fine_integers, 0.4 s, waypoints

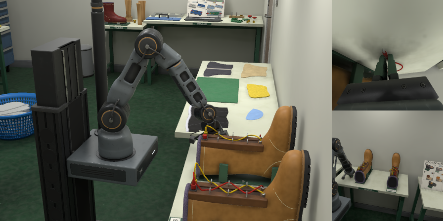R 483 67 19, 41 0 -91, -2 100 0, 6. Base. Camera 668 -1458 799, -25 90 -36, 96 26 0
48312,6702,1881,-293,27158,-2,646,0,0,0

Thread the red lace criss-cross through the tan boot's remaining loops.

48316,6692,2773,-410,27158,18,22,13,0,-1
